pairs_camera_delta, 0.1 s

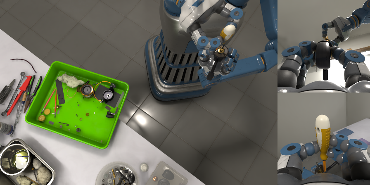R 193 -126 492, 63 77 -12, -76 64 15, 12, tips 0 -18 106, 15 17 109, -15 16 108. L 239 -112 643, -16 -23 -96, -89 -39 24, 22, tips 0 23 115, 15 -22 117, -15 -22 117. Camera 901, 0 -31 -95

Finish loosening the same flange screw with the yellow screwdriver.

R: position x=+0 y=+0 z=+1 grip=-12 thumb thumb_x=+0 thumb_y=+8 thumb_z=-6 index index_x=+0 index_y=-10 index_z=-7 middle middle_x=+0 middle_y=-8 middle_z=-5 | L: position x=+0 y=+0 z=-1 grip=-15 thumb thumb_x=+0 thumb_y=-16 thumb_z=-9 index index_x=-10 index_y=+15 index_z=-9 middle middle_x=+9 middle_y=+12 middle_z=-6
